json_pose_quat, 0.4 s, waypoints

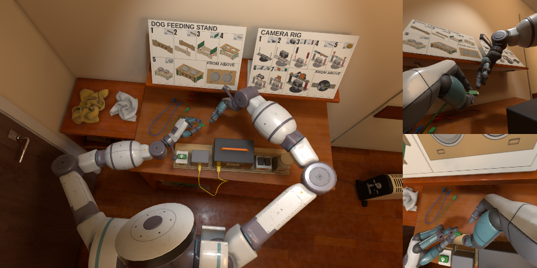R 746 -160 977, -49 60 -63, 74 -10 -67, 24, tips 21 27 154, 22 89 155, 9 54 93. L 716 -90 940, 42 -77 -48, -70 7 -71, 0, tips 22 -46 152, 24 -74 154, 9 -56 78. Base. Camera 160 -134 2181, 38 2 -93, 7 -100 1
{"right": {"position": [0.746, -0.160, 0.977], "rotation": [0.429, -0.740, -0.517, 0.029], "gripper": 0.024, "thumb": [0.021, 0.027, 0.154], "index": [0.022, 0.089, 0.155], "middle": [0.009, 0.054, 0.093]}, "left": {"position": [0.716, -0.090, 0.940], "rotation": [0.030, 0.457, -0.730, 0.507], "gripper": 0.000, "thumb": [0.022, -0.046, 0.152], "index": [0.024, -0.074, 0.154], "middle": [0.009, -0.056, 0.078]}, "base": [0.000, 0.000, 0.000]}

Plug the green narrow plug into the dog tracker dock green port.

{"right": {"position": [0.747, -0.160, 0.978], "rotation": [0.428, -0.740, -0.517, 0.030]}, "left": {"position": [0.721, -0.076, 0.992], "rotation": [0.041, 0.533, -0.696, 0.480], "thumb": [0.026, -0.067, 0.144], "index": [0.028, -0.051, 0.145]}}
